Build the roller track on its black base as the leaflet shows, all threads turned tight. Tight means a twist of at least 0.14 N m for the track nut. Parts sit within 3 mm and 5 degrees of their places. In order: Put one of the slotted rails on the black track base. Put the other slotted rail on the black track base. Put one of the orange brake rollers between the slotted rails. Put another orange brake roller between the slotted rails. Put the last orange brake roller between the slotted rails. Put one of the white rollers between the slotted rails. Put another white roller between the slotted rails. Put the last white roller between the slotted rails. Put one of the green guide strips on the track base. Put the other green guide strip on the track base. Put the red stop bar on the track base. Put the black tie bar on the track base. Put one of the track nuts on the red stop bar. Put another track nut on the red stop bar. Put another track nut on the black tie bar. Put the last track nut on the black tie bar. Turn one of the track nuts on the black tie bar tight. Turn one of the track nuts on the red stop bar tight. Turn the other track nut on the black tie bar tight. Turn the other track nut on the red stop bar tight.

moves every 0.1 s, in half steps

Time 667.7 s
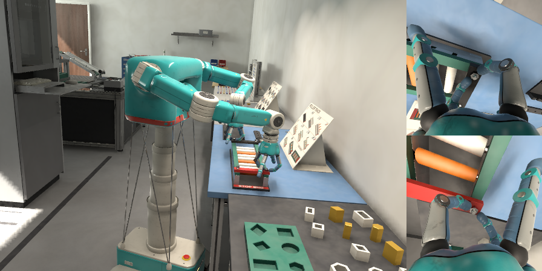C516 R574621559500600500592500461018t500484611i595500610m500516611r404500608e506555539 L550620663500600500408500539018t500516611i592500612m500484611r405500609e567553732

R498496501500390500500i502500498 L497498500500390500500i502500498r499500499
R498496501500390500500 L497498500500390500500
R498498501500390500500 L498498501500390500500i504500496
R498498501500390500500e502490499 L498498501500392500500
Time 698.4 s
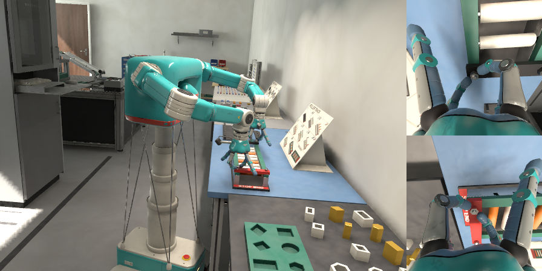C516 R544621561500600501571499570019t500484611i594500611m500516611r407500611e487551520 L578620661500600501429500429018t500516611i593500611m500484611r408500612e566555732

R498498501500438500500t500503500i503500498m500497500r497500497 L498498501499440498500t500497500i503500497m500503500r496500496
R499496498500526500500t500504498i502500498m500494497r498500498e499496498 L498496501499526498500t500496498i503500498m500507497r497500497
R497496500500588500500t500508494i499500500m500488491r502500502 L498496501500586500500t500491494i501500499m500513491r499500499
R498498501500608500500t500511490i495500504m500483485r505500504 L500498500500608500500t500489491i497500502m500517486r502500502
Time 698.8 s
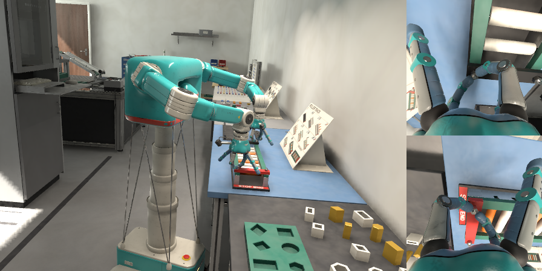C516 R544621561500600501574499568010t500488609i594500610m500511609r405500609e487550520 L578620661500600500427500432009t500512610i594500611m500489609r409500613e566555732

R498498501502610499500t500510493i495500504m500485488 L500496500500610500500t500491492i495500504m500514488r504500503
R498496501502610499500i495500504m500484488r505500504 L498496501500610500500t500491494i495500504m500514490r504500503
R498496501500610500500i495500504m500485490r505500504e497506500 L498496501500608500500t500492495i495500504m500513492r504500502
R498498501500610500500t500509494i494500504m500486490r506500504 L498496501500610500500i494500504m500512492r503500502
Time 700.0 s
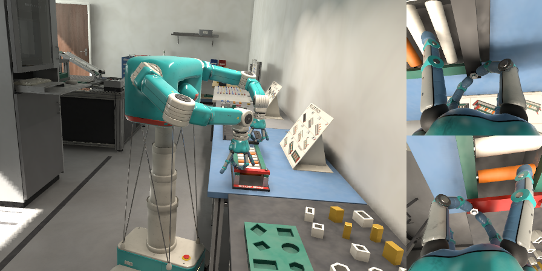C516 R544621561501600500566499425014t500486610i586500617m500513609r416500618e485555520 L579620661499600500434499575014t500515610i583500619m500487610r415500617e568549731

R498496501498390501500 L497498500499390498500
R498496501497390500500 L497498500500390500500i506500496m500498500r496500497
R500496500499390498500 L498496501500390500500i504500497
R498498501500390500500i504500497m500501501r494500496e504484499 L498498501500390500500t500501501i504500497m500498501r493500495
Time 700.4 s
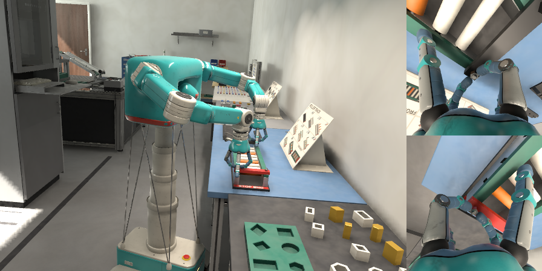C516 R544621561501600501600499496015t500485610i586500616m500514609r415500618e486553520 L579620661499600500400499503015t500515610i587500616m500485610r412500615e567552732

R498498501498390501500t500499501i507500495m500502501r495500497 L497496500500390500500i505500496r493500495
R500496500497390500500i508500494r490500492 L498498501502390499500i507500494r494500495
R500498500500390500500i507500494m500500501r491500493 L498498501502390499500i507500494r496500496
R497496500500390500500t500505497i503500498m500493496r495500496 L499496498500390500500t500495497i503500497m500507496r499500499
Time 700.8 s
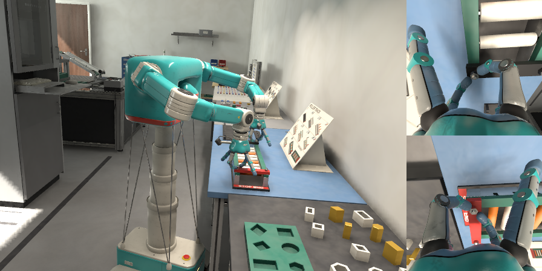C516 R544621561500600501571499570017t500485611i594500610m500515610r407500611e487550520 L578620661500600500429500429017t500516611i593500611m500484611r406500611e566555732

R497496500500438500500t500503501i502500498m500498501r497500497 L497498500500440500500t500497500i503500497m500503500r497500497
R498496501500524500500t500504498i501500499m500494497r499500499 L498498501499526498500t500496498i501500499m500506497r498500498
R498498501500588500500t500508494i498500502m500487491r502500501e500504500 L498496501499586498500t500491494i498500502m500513491r500500499
R498498501500608500500t500511491i495500504m500484486r504500503 L498496501500608500500t500488491i496500503m500517486r503500502
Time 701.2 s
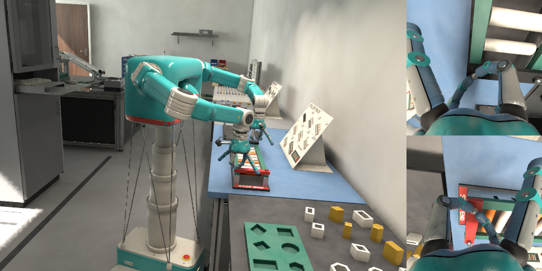C516 R544621561500600501573499568010t500488610i595500609m500511609r407500611e487550520 L578620661500600500427500432009t500512610i595500609m500489609r408500612e566555732

R498498501500610500500t500509493m500486489r505500504 L498496501500610500500t500490492i495500504m500515488r504500503
R498498501502610499500t500509494i495500504m500486490r504500503 L498496501500610500500t500489493i495500504m500515489r504500503
R498498501502610499500i495500504m500487491r502500502 L498496501500610500500t500490493i495500504m500514490
R498498501501610502500t500508495i494500504m500488492r502500501e498510501 L498496501500610500500t500491494i494500504m500513491r501500500
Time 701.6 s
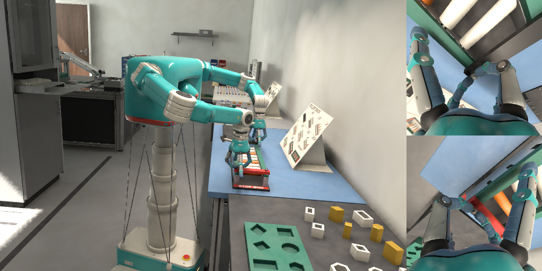C516 R544621561501600501600499494009t500489609i589500614m500511609r414500617e486553520 L578620661500600500400500506009t500511610i589500614m500489609r415500617e567552732

R498498501501610502500i494500504m500489492 L501498502500610500500t500493494i494500504m500512492
R498498501500610500500t500507496m500490493r501500501 L501498502500610500500t500494495i494500503m500510493
R498498501502610499500t500503498i501500500m500495497 L501496502500610500500t500497498i499500501m500505497r498500499
R498498501502610499500t500500499i503500498m500499500r499500500 L501496502500608500500t500500501i503500498m500500501
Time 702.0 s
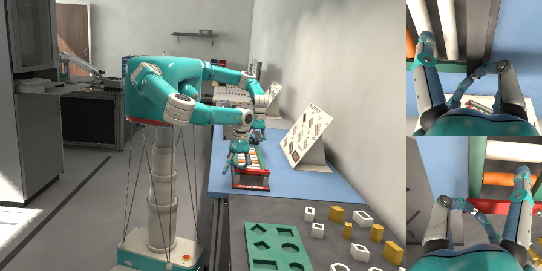C516 R544621561501600500564500423009t500489610i584500618m500511609r415500618e485556520 L578620661499600500436500577009t500511610i583500618m500489610r418500620e568549731

R498498501500562500500t500498500m500501500e502504503 Lt500501500m500498500
R498498501500474500500t500497500m500503500 L498498501500476500500t500503500m500497500
R500498500500412500500 L498498501500412500500
R498498501499392498500 L497498500500392500500
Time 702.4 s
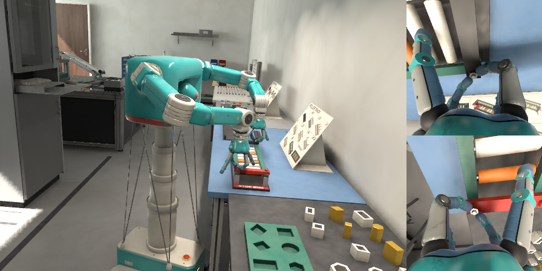C516 R544621561501600501566500425014t500486610i587500616m500513610r416500618e485555520 L579620661499600500434500575014t500514611i586500616m500486610r416500618e568549731

R498496501499392498500 L497498500500390500500t500502500i505500497r495500496
R498496501497390500500i504500497m500501501r493500495 L497498500500390500500i507500495m500498501
R500496500497390500500 L497496500500390500500i507500495r496500497
R500498500500390500500t500499501i505500496m500502501e503482498 L497498500500390500500i505500496r491500493
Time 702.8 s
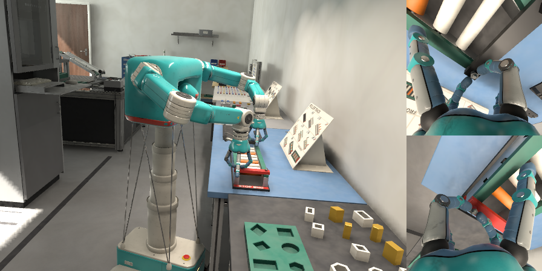C516 R544621561501600500600499497015t500485610i589500614m500514610r412500615e486553520 L578620661499600500400499503017t500516611i593500612m500485610r414500617e567552732

R497498500500390500500i505500496r494500495 L498498501500392500500
R497496500497390500500t500499501i505500496r496500497 L498496501500392500500i501500499r494500495
R498496501497390500500m500499500r495500495 L498498501500390500500i501500499m500501500r494500495
R500496500498390501500t500505497i500500499m500492495r497500497 L497498500502390499500t500495497i500500499m500508495r497500497
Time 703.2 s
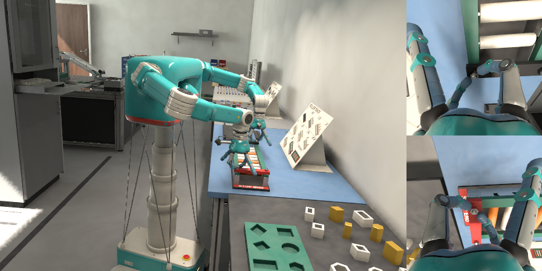C516 R544621561501600501571499571018t500484611i595500609m500515611r407500612e487550520 L578620661499600500429499430018t500516611i594500610m500484611r408500612e566555732

R500498500500440500500t500503500i501500499m500497500r497500497 L498498501502438499500t500497500i502500498m500503500r496500496
R498498501500526500500t500504498i500500499m500494497r499500499 L498496501499526498500t500496498i501500499m500506497r498500498
R496498501500588500500t500508495i496500503m500488492r503500503 L498496501500588500500t500491494i499500500m500513490r504500503
R498498501502608499500t500511492i495500504m500484487r505500504e497506500 L500496500500608500500t500488490i497500503m500518484
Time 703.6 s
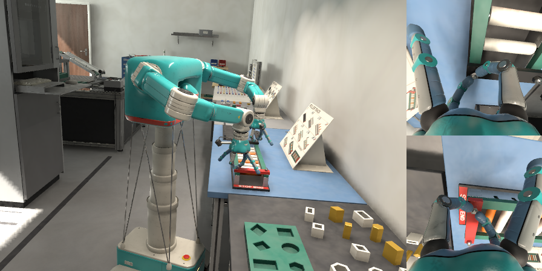C516 R544621561500600501574499568010t500488610i594500610m500511609r405500610e487551520 L578620661500600500427500432010t500512609i592500612m500489609r405500610e566554732

R498498501502610499500t500510493i495500504m500485488r505500504 L500496500500608500500t500489492i495500503m500516487r505500504
R498498501503610500500i495500504m500485489r505500504 L498496501500610500500i496500503r505500504
R498498501501610502500t500509494i494500504m500486490r506500504 L498496501500610500500t500490493i495500503m500515489r506500504
R498498501500610500500i494500504m500488492 L498496501500610500500t500491494i494500504m500514490r506500504
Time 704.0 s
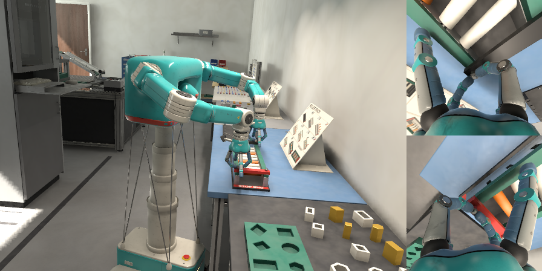C516 R544621561500600501600500493009t500489610i588500615m500511609r412500615e486553520 L578620661500600500400500506009t500512609i587500616m500489609r412500615e567551732

R498498501500610500500t500507495i494500504m500489493r506500504e494510499 L498496501498610501500t500492494m500513491r506500504
R498498501502610499500i494500503m500490493r506500503 L498498501500610500500t500493495i495500503m500511492r506500503
R498498501502610499500t500503498i499500501m500495497r502500501 L498498501500610500500t500496497i499500500m500506496r501500501
R498498501502610499500t500500499i503500498m500499500r497500498 L498498501500610500500t500501500i503500498m500501500r497500498
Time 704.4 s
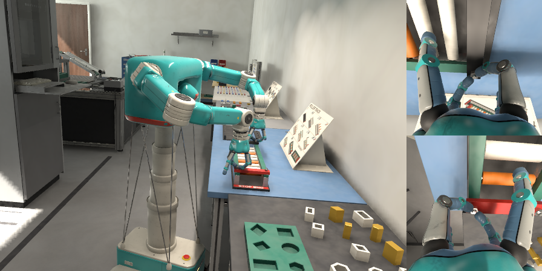C516 R544621561501600500563500423009t500488610i581500619m500511609r418500619e485555520 L578620661500600500436500577008t500511610i581500620m500489609r418500619e568549731

R498498501500586500500t500498500m500501500e498508501 L500498503500586500500t500502500m500499500
R498500501501542502500t500497500m500503500 L500498503500542500500t500503500m500497500
hold
R498498501
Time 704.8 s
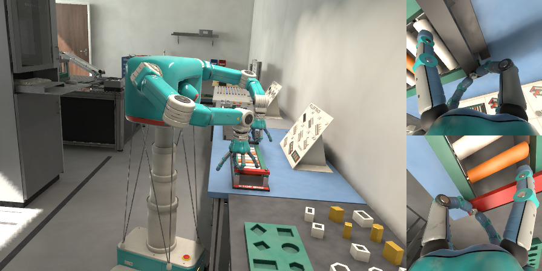C516 R544621561500600501529500404014t500486610i585500617m500513609r414500616e485557521 L579620661499600500471500596014t500514610i585500617m500487610r415500616e568548731

L497496500
Ri505500497m500502501r495500497
Rt500499501i507500495r493500495
Ri508500494m500502501r493500494 L499496498i504500498m500499500r496500498
Rt500499501i506500495 Lt500501501i507500495m500498501r493500495
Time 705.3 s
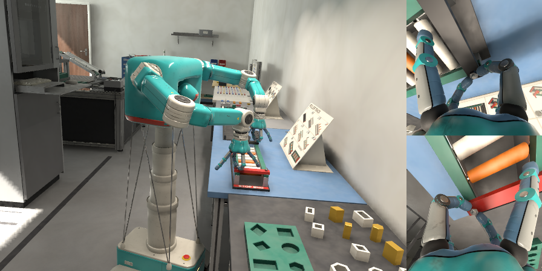C516 R544621561500600501529500404017t500485611i591500612m500515610r409500613e485557521 L578620661499600500470500595015t500515610i586500617m500486610r413500616e568548731

Ri505500496m500501501r498500498 L497496500i508500494r493500494
Lt500501501i507500494
Li505500496m500499501r495500496
R497496500499492498500r496500497 L498498501500494500500i503500497
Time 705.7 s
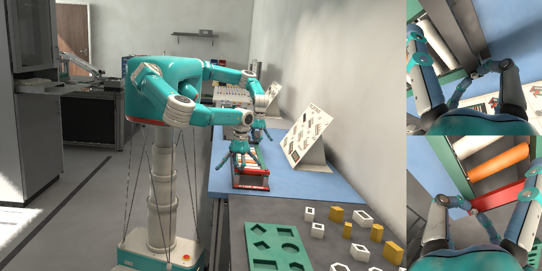C516 R544621561500600501529500404018t500484611i596500608m500516611r410500614e485557521 L578620661499600500470500595017t500516611i594500610m500484611r409500613e568548731

R498496501499456498500 L498498501500456500500i502500498r495500496
R498498501500414500500 L498498501500414500500r497500497
R498498501498394501500r497500497 L497498500500394500500i503500497
R500498500497390500500r497500497 L497498500500390500500i503500497
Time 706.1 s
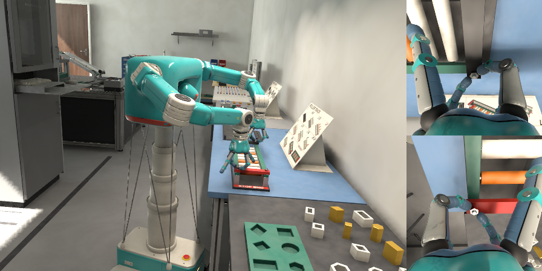C516 R544621561501600500573500432018t500484611i596500608m500516611r407500611e485555520 L578620661499600500426500568018t500516611i593500611m500484611r406500610e568549731

R498496501499390498500r497500497 L497496500500390500500r497500497
R498496501500390500500r498500498e503482498 L500496500500390500500r497500497
R498496501500390500500 L500498500500390500500
R500498500498390501500 L498498501500390500500
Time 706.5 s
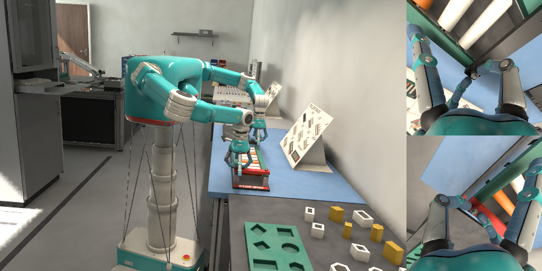C516 R544621561501600501600499507018t500484611i596500608m500516611r408500612e486552520 L578620661500600500400500493018t500516611i593500611m500484611r406500611e567552732

R497498500497390500500r498500498 L497496500500390500500
R498498501499390498500t500504500m500496500r495500496 L497498500500390500500t500496500i503500497m500504500
R498496501500390500500t500503499i499500501m500496498 L498498501500390500500t500498499m500504498r498500498
R500496500498406501500t500508495i496500503m500487492r498500498 L498498501502406499500t500492495i501500499m500513492r499500499
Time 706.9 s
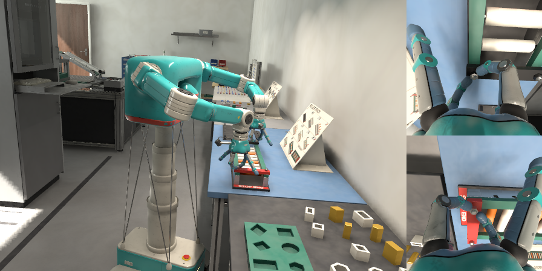C516 R544621561500600501563499577013t500487611i596500608m500513611r406500611e487550520 L578620661500600500437500423014t500513611i593500612m500486611r407500611e566555732

R500496500500480500500t500502498i500500501m500497498r498500498 L498498501500480500500t500487490i499500501m500520484r502500501
R498498501500562500500t500506497i497500503m500492496r501500500e499498498 L497496500500562500500t500488491i496500503m500519485r504500503
R497498500500602500500t500509494i495500504m500488492r502500502 L497496500500602500500t500492495i495500504m500514490r505500504
R497498500500610500500r504500503 L497496500500610500500t500493495i495500504m500513490r503500502
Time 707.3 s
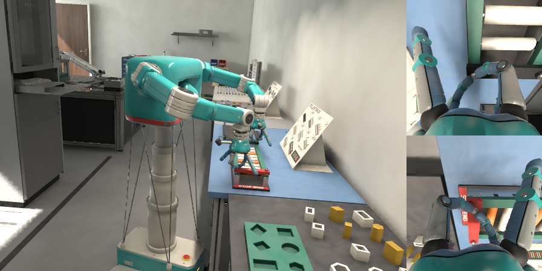C516 R544621561500600501580499560009t500488610i593500611m500510609r409500613e487550520 L578620661500600500420500439008t500511609i589500615m500489610r413500616e567554732

R497500500502610499500t500509494i495500504m500488492r504500503 L498498501500610500500t500494496i495500503m500512492r502500501
R497500502502610499500t500508495i494500504m500490493r504500503 L498498501500610500500i497500502m500511493
R497500502503610500500t500507495m500491494r504500503 L498498501500610500500t500495497i498500501m500510493r503500502
R498500501503610500500t500506496i494500504m500491495e498510501 L498498501500610500500t500496497i497500502m500509494r504500503
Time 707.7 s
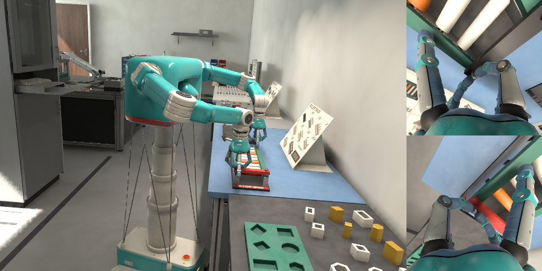C516 R544621561501600501599499483009t500489610i586500617m500511609r413500616e486553520 L578620661500600500401500517008t500511609i585500618m500489610r415500618e567551732

R498500501500610500500i494500503m500492495 L498498501500610500500m500508494
R500500503500610500500t500504497i496500502m500494497 L500498500500610500500t500497498i498500501m500506496r501500501
R500500503503610500500t500501499i501500499m500498499r499500500 L500498500500610500500t500499500i501500500m500502499r499500499
R500500503502596499500t500499500i504500498m500501500 L500496500500594500500t500501500i502500499m500499500r498500498
